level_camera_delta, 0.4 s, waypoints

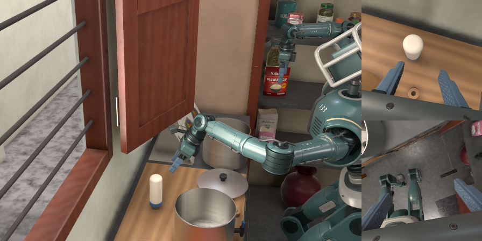R 487 736 1857, 0 100 0, 35 0 94, 110. L 2 894 1348, -49 87 5, 11 1 99, 61. Base. Camera 1092, 1 47 88, 100 -3 0

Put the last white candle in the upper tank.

R500500500 L471510477500500500500 B500500500
